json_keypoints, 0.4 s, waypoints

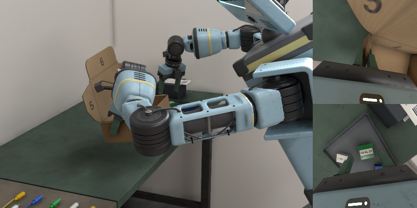R 628 -478 82, 20 -15 -97, -57 -82 0, 71. L 589 140 129, 37 -15 -92, 3 -98 18, 12. Base. Camera -55 1475 680, 34 -89 -30, -94 -35 -1
{"right": {"points": [604.0, -461.0, 198.7, 654.2, -441.1, 82.3, 602.0, -515.8, 82.7]}, "left": {"points": [544.8, 158.3, 239.0, 589.6, 123.9, 131.9, 588.6, 155.8, 126.1]}, "base": [0.0, 0.0, 0.000]}

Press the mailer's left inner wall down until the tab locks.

{"right": {"points": [603.1, -461.3, 198.4, 653.5, -441.2, 82.0, 601.5, -516.0, 82.3]}, "left": {"points": [581.5, 247.6, 256.2, 596.1, 187.9, 152.5, 595.3, 210.0, 142.4]}, "base": [0.0, 0.1, 0.001]}
